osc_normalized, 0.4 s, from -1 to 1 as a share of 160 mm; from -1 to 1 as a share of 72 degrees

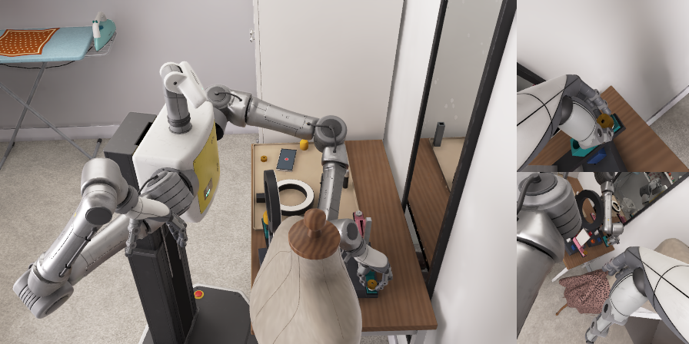R 129 -428 570, -3 -22 -97, 76 63 -17, 104, tips 9 -10 133, 25 112 135, 7 113 135, -11 113 131. L 660 -120 152, -1 0 -100, -100 -8 1, 23, tips 15 -30 134, 26 -68 136, 7 -71 135, -11 -44 70. Base. Camera 588 -1190 1515, -19 73 -65, 98 22 -4

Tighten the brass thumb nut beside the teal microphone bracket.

[0.000, 0.002, 0.001, 0.000, 0.000, 0.000, -1.00, 0.000, 0.000, 0.000, 0.000, 0.000, 0.000, 0.000, 0.000, 0.000, 0.000, 0.000, 0.000, -0.010, 0.006, -0.004, -0.007, 0.003, -0.647, 0.86, 0.001, -0.015, -0.004, -0.002, 0.015, -0.006, 0.003, 0.017, -0.008, 0.000, 0.000, -0.023, 0.000, 0.000, 0.000]
